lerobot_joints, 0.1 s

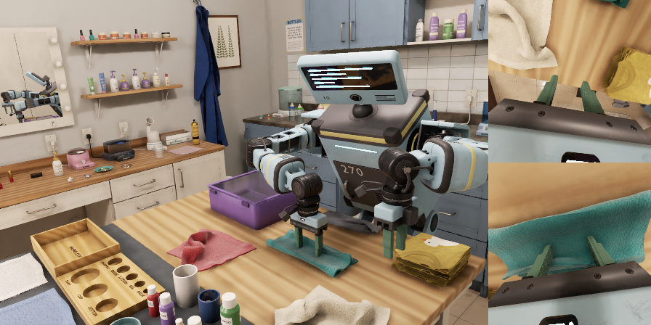R joints 119 4 -97 85 -90 83 -100, 482 47 19, -1 0 -100, 0 -100 0, 66. L joints 134 58 -96 97 98 -95 -52, 526 353 148, 1 0 -100, -100 1 -1, 44. Torso joints 368. Base. Camera 1304 771 619, -61 -75 -27, -76 64 -7
{"right_j1.pos": 118.6, "right_j2.pos": 4.5, "right_j3.pos": -97.3, "right_j4.pos": 84.9, "right_j5.pos": -90.0, "right_j6.pos": 82.7, "right_j7.pos": -99.6, "right_grip.pos": 60, "left_j1.pos": 133.7, "left_j2.pos": 58.3, "left_j3.pos": -95.6, "left_j4.pos": 96.7, "left_j5.pos": 97.5, "left_j6.pos": -94.9, "left_j7.pos": -51.9, "left_grip.pos": 40, "t1.pos": 367.8, "forward.pos": 0.0, "left.pos": 0.0, "turn_left.pos": 0.0}

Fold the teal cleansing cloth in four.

{"right_j1.pos": 118.3, "right_j2.pos": 4.4, "right_j3.pos": -97.6, "right_j4.pos": 84.7, "right_j5.pos": -90.2, "right_j6.pos": 82.4, "right_j7.pos": -99.6, "right_grip.pos": 57, "left_j1.pos": 133.6, "left_j2.pos": 58.2, "left_j3.pos": -95.6, "left_j4.pos": 96.6, "left_j5.pos": 97.5, "left_j6.pos": -94.8, "left_j7.pos": -52.0, "left_grip.pos": 40, "t1.pos": 367.7, "forward.pos": 0.0, "left.pos": 0.0, "turn_left.pos": 0.0}
